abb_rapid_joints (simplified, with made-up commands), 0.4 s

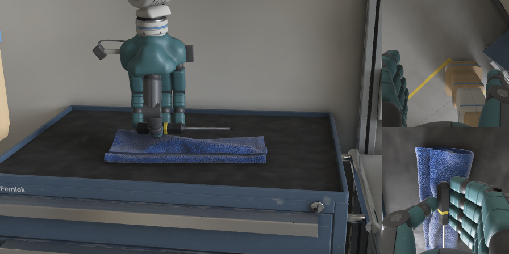R joints -19 76 107 70 -74 49, 315 -564 72, 4 -3 -100, 80 -60 5, 19, tips 0 -26 179, 43 19 183, 14 19 183, -14 19 183, -43 19 183. L joints 49 13 57 15 -105 97, 651 241 98, 0 0 -100, 0 -100 0, 156, tips 0 97 180, 43 -93 183, 14 -93 183, -14 -93 183, -43 -93 183. Torso joints 728. Camera -586 -41 407, 79 -53 -32, -56 -82 -3
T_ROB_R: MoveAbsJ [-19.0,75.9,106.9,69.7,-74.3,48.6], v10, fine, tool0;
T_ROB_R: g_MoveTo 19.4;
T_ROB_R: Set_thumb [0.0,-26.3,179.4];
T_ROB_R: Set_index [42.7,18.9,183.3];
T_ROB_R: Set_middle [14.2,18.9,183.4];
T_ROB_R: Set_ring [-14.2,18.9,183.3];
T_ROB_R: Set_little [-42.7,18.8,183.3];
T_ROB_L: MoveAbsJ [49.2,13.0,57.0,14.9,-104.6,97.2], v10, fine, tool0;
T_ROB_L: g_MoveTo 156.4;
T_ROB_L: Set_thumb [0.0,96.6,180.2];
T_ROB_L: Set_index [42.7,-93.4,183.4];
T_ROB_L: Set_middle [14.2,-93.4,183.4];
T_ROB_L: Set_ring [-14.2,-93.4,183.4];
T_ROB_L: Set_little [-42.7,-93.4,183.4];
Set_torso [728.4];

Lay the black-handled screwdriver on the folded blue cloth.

T_ROB_R: MoveAbsJ [-19.0,75.4,107.0,69.4,-74.4,48.6], v10, fine, tool0;
T_ROB_R: g_MoveTo 4.8;
T_ROB_R: Set_thumb [0.0,1.5,167.4];
T_ROB_R: Set_index [42.7,6.3,178.7];
T_ROB_R: Set_middle [14.2,6.3,178.7];
T_ROB_R: Set_ring [-14.2,6.3,178.7];
T_ROB_R: Set_little [-42.7,6.3,178.7];
